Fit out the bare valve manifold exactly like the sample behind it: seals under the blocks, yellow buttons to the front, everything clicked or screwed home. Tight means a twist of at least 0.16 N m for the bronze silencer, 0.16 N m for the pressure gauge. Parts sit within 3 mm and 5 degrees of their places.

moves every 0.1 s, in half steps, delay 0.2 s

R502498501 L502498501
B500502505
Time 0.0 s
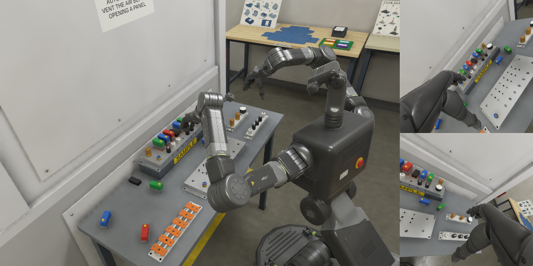C537 R552670558500600500440500580096t515488623i521606624m504606625r487607622l472604602e633641579 L488672484500600500559500420096t515512623i521394624m504394625r487393622l472396602e511660395

B499508517
B497516534
B495523550
B493528561
B493530567
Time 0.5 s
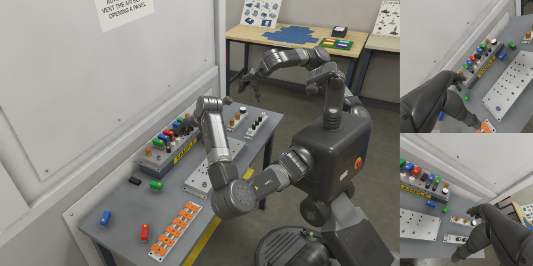C537 R541670548500600499433500575096t515488623i521606624m504606625r487607622l472604602e618641575 L483672468500600500567500425096t515512623i521394624m504394625r487393622l472396602e514660381

B493531568
B494529564
B494525555
B496519542
B498512526
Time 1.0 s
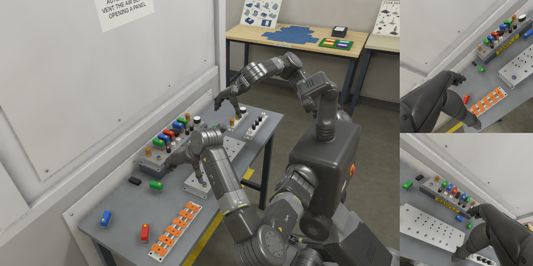C537 R515670513500600500418500557096t515488623i521606624m504606625r487607622l472604602e585641559 L478672422500600500582500443096t515512623i521394624m504394625r487393622l472396602e529659346

hold
hold
hold
hold
hold
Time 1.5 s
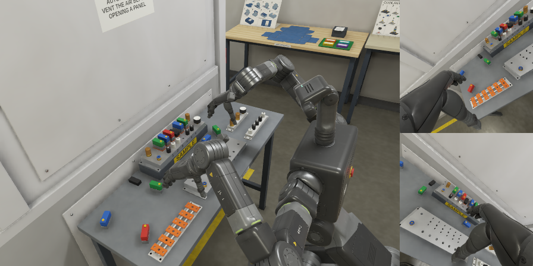C537 R512670507500600500415500553096t515488623i521606624m504606625r487607622l472604602e579641556 L479672415500600500585500447096t515512623i521394624m504394625r487393622l472396602e533659340

hold
hold
hold
R503498503
hold
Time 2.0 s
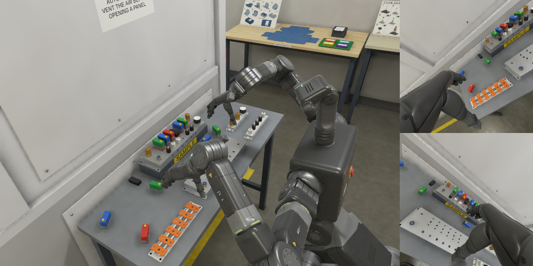C537 R512670506500600500415500553096t515488623i521606624m504606625r487607622l472604602e579641555 L479672414500600500585500447096t515512623i521394624m504394625r487393622l472396602e533660340

Li501500500r500513502l500503502
Li502500500m501500500r501546492l502524507
Lm502500500r502561468l506556494
Li502500500r502550450l507561465
Lr501521456l504539454
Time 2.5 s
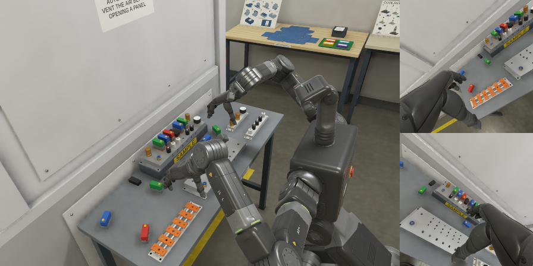C537 R511670506500600500415500553096t515488623i521606624m504606625r487607622l472604602e579641555 L479672414500600500585500447096t515512623i523395624m505394625r488438613l474423609e532660340

Lr501505475l502510464
Ll500500488
Lr501500496l501500498
Lr500500498l501500498
Ri501500500r500487501l500497502 Ll500499497
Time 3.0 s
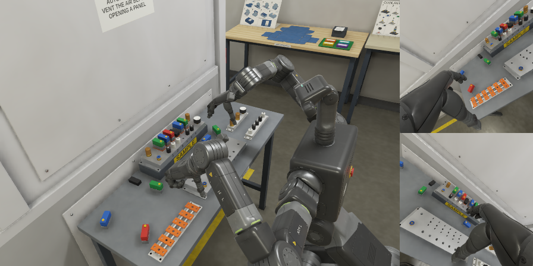C537 R512670506500600500415500553096t515488623i521606624m504606625r487607622l472604602e579641555 L479672414500600500585500447096t515512623i524395624m506394625r490460567l479462563e533660340

Ri502500500m501500500r500460494l502476507 Ll500499497
Rm502500500r502439468l506444494
Ri502500500m502500500r503448451l507439465
Rr502475452l504461454
Rr501495473l502490464
Rl500500488
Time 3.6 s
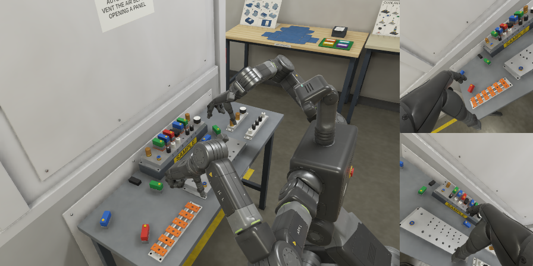C537 R512670506500600500415500553096t515488623i523605624m506606625r490541584l478541585e579641555 L479672414500600500585500447096t515512623i524395624m506394625r490460566l479461560e533660340

Rl501500498
R503500499l501500498
R504504495496500500500l500501497
R505508489488498497500l500501497
R506514483480498495500e499508506
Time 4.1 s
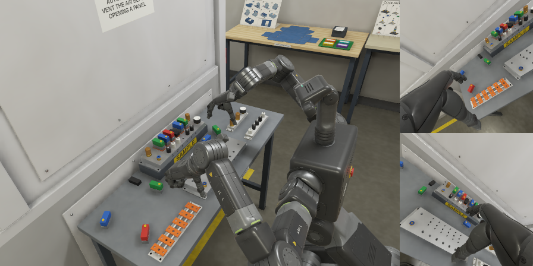C537 R512670506500600500415500553096t515488623i524605624m506606625r490540566l479538562e579641555 L479672414500600500585500447096t515512623i524395624m506394625r490460566l479461560e533660340

R508518473475496493500e500510509
R512522464467496491500e499514511
R517524453457498489500e499524517 L502498501
R521522446449500486500e498528519
R524516438444502483500e498530519
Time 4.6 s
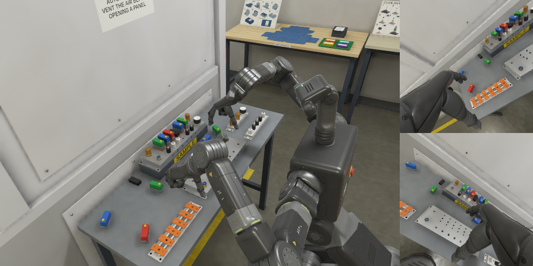C537 R513675498506597479414516549096t515488623i524605624m506606625r490540566l478539560e579645558 L479672414500600500585500447096t515512623i524395624m506394625r490460566l479461560e532660340

R528508434437504480500e503532523
R534498430428506474500e500540524
R536484431424510469500e505544528
R535468433418514463500e505548528
R532450440414518456500e507550527
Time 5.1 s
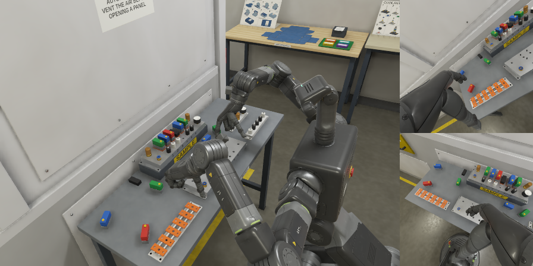C537 R521677479520570432422554533096t515488623i524605624m506606625r490540566l478539560e579654564 L479672414500600500585500447096t515512623i524395624m506394625r490460566l479461560e532660340

R526434453409522449500e511552529
R516422470408526442500e514556531
R500406491405528434500e515558529
R481398513403530429500e516558527
R454386543399536427500e518552524
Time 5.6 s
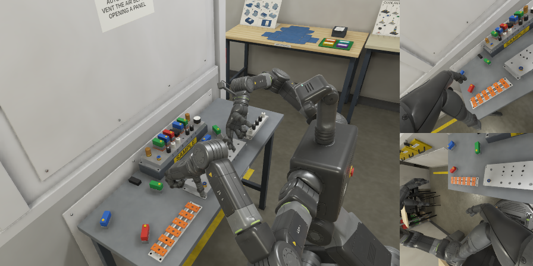C537 R526659465517494402457589487096t515488623i524605624m506606625r490540566l478539560e582666571 L479672414500600500585500447096t515512623i524395624m506394625r490460566l479461560e532660340

R432384572399540427500e519544520
R416396598403542429500e520536518
R407418622404542427500e519532515
R403450640403542425500e519534515
R406482653403540423500
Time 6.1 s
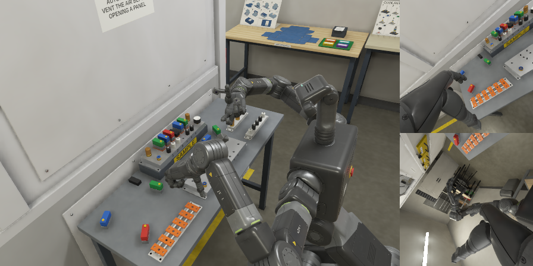C537 R509630482461428443493564424096t515488623i524605624m506606625r490540566l478539560e587676576 L479672414500600500585500447096t515512623i524395624m506394625r490460566l479461560e532660340

R414518659406538422500
R427550656409536421500
R441580647411534420500e520526509
R461604634413534421500e520530509
R479620618421532422500e520530509
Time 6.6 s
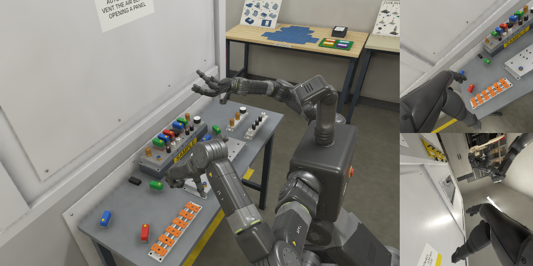C537 R485633523410459517483495402096t515488623i524605624m506606625r490540566l478539560e592682580 L479672414500600500585500447096t515512623i524395624m506394625r490460566l479461560e532660340

R498626605426532426500e522524510
R517624592435532431500e524518509
R536620580442534434500e524514509
R550614569446532436500e529512509
R565612565447530438500e533514511
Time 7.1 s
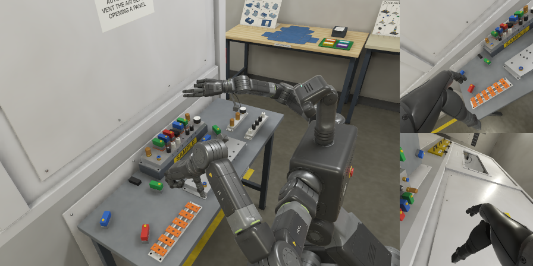C537 R483667551419539544442461428096t515488623i524605624m506606625r490540566l478539560e598688582 L478672414500600500585500447096t515512623i524395624m506394625r490460566l479461560e532660340

R578602560445530442500e543514511
R588596553446530445500e545516512
R590576543453528450500e544510509
R586566533457524454500e541510508
R580548523463520461500e537506506
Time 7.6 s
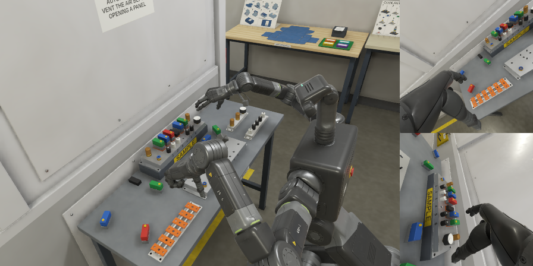C537 R503695565463588528410474464096t515488623i524605624m506606625r490540566l478539560e609692585 L479672414500600500585500447096t515512623i524395624m506394625r490460566l479461560e532660340

R570538515469518466500e531506505
R559528510476514471500
R546520506481510478500
R533512504487506485500
R519506502493504492500
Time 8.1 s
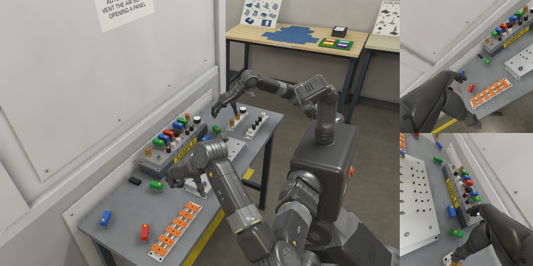C537 R521707568494600505401495484096t515488623i524605624m506606625r490540566l478539560e617694586 L479672414500600500585500447096t515512623i524395624m506394625r490460566l479461560e532660340

R508502502497502497500
hold
R502498501
hold
hold
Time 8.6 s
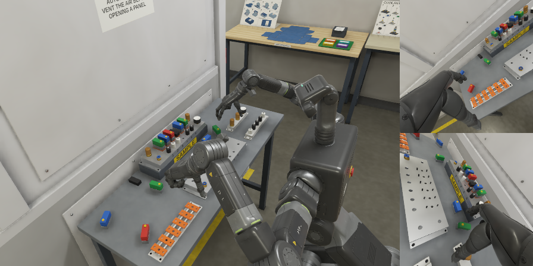C537 R525709569500600500401500486096t515488623i524605624m506606625r490540566l478539560e618694586 L479672414500600500585500447096t515512623i524395624m506394625r490460566l479461560e532660340

hold
hold
R502496501
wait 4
L499504497501498498500
L494512495503496497500
L488524492506494496500
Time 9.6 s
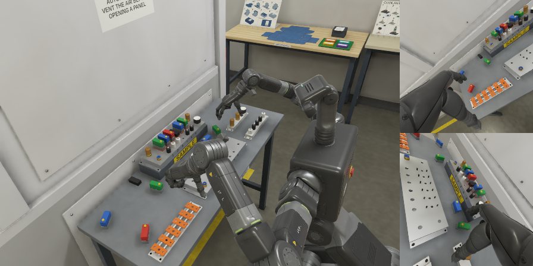C537 R525708569500600500401500486096t515488623i524605624m506606625r490540566l478539560e618693586 L479672414500600500585500447096t515512623i524395624m506394625r490460566l479461560e532660340

L484534493506492496500e485544495
L480544495507492494500e481548498
L479552503506492492500e472556503
L479558517506492492500e463564509
L479560532505494494500e451564520
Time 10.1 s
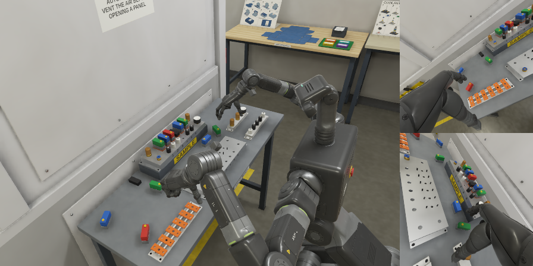C537 R525708568500600500401500486096t515488623i524605624m506606625r490540566l478539560e618693586 L474682413505600506588499453096t515512623i524395624m506394625r490460566l479461560e528672339

L482558549502498495500e445566530
L487552562499502497500e438556540
L491544573498504499500e439540547
L495530579497506503500e437530555
L498522581493508506500e441518557
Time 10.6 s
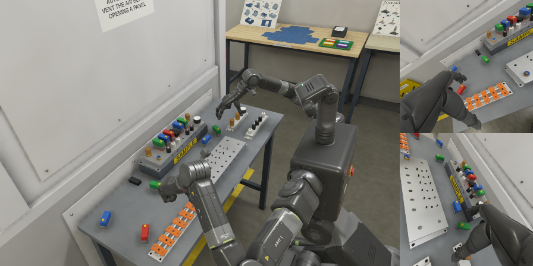C537 R525708569500600500401500486096t515488623i524605624m506606625r490540566l478539560e618693586 L470696426509599508588496454096t515512623i524395624m506394625r490460566l479461560e514686348

L503514576491508509500e447506557
L507508567493506510500e457498551
L509504557493506510500e464494545
L507500543494504508500e473494534
L505496527497504507500e484496521
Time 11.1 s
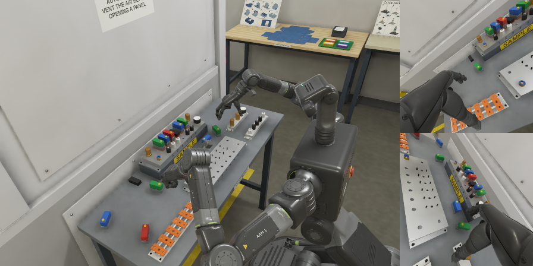C537 R525709569500600500401500486096t515488623i524605624m506606625r490540566l478539560e618693586 L470700444503600502586498449096t515512623i524395624m506394625r490460566l479461560e501688361

L505498513e492496512
hold
hold
hold
hold
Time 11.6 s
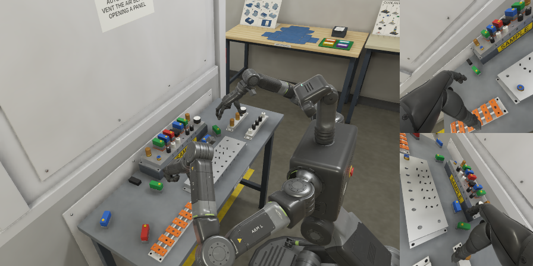C537 R525708569500600500401500486096t515488623i524605624m506606625r490540566l478539560e618693586 L470700448500600500585500447096t515512623i524395624m506394625r490460566l479461560e499687365

hold
hold
hold
L503496497
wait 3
R505506513500496500500t500505501i500492501m500495500 L488506488500496500500t500495501i500508501m500505500
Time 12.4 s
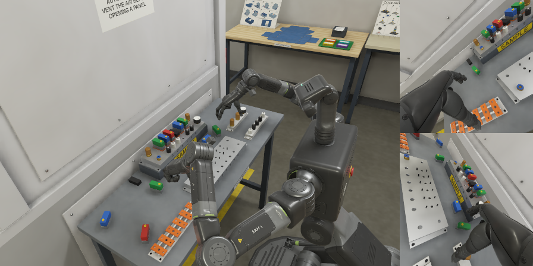C537 R525708569500600500401500486096t515488623i524605624m506606625r490540566l478539560e618693586 L470700447500600500585500447096t515512623i524395624m506394625r490460566l479461560e499687364

R508518530500492500500t500510501i500486501m500489500 L471518476500490500500t500490501i500514501m500511500
R515532553500488500500t500511501i500486501m500488500 L449534457500482500500t500489501i500514501m500512500
R518542567500482500500t500513500i500489500m500488500 L434544443500476500500t500487500i500511500m500512500
R519544575500480500500t500512500i500489500m500488500 L424550435499470502500t500488500i500511500m500512500
R517542569500480500500t500513500i500489500m500488500 L422550436499470502500t500487500i500511500m500512500
R514532555500486500500t500513500i500489500m500488500 L424548436499470502500t500487500i500511500m500512500
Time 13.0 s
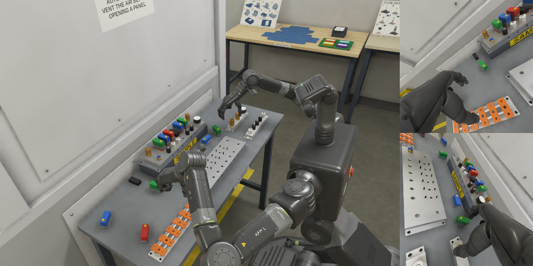C537 R528715580500600500403500476073t515502624i524588626m506592625r490540566l478539560e623696586 L459707438501600500591499459073t515498624i524412626m506408625r490460566l479461560e504689358

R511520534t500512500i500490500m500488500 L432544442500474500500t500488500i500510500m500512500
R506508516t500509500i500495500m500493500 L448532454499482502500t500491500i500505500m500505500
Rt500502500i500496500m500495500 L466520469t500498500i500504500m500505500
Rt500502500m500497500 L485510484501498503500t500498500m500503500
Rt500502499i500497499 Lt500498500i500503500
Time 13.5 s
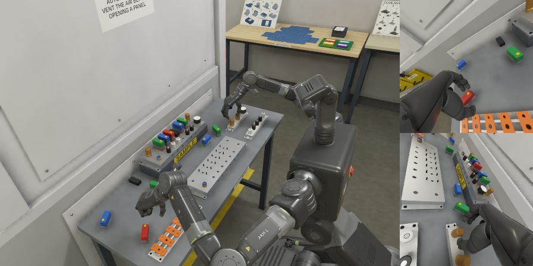C537 R530722590500600500405500469040t515519624i524574626m506575625r490540566l478539560e624698586 L442718425500600500598500479041t515481624i524426626m506424625r490460566l479461560e507690355

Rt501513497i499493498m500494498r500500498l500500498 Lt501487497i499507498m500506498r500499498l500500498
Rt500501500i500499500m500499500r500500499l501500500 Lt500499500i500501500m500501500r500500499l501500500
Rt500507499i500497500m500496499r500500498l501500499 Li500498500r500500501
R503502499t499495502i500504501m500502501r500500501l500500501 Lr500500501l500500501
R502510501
